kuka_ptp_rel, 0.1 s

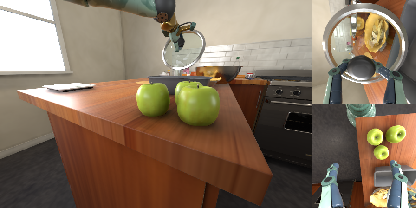R joints 115 10 -69 84 109 -115 -8, 357 27 1140, 0 0 -100, 0 100 0, 83, tips 0 -50 96, 0 49 97. L joints 125 50 -116 101 40 -46 79, 578 202 1102, 94 0 -35, -35 -1 -94, 17, tips 0 13 93, 0 -15 95. Torso joints 333. Camera 117 48 1007, 83 48 -29, 50 -87 0

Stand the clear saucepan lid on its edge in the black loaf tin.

L: PTP_REL {A1 -1.21, A2 0.32, A3 0.40, A4 0.52, A5 -3.22, A6 -0.04, A7 1.90}
L: GRIP(1.9)
